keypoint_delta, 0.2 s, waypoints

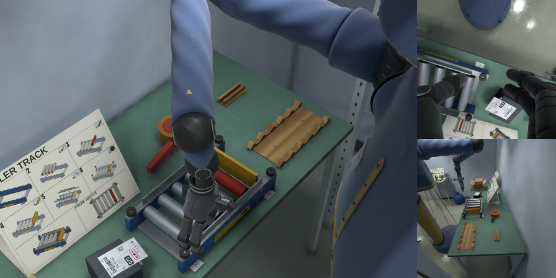R -9 1230 869, 0 100 1, -44 1 -90, 70, tips 0 -47 177, 15 45 178, -15 45 178. Base. Camera 1460, 0 72 70, 100 -1 0

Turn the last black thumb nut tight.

done
